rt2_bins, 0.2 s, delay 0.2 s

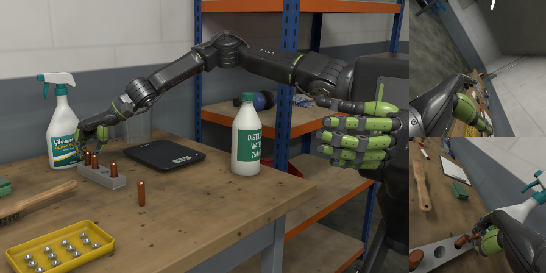R 504 -661 56, 18 -15 -97, 74 -63 23, 10, tips 15 34 124, 24 59 125, 6 59 125, -10 43 56, -22 42 51. L 475 3 288, 56 -82 15, -83 -55 5, 96, tips 15 12 123, 21 -106 124, 4 -106 125, -13 -107 122, -28 -104 102. Camera 941 250 414, -66 -69 -30, -72 69 0

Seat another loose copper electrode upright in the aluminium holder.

0 128 128 128 128 128 128 189 128 126 128 128 131 128 128 131 128 128 127 131 127 128 130 128 128 128 128 128 128 0 128 128 128 128 128 128 128 128 128 128 128 128 128 128 128
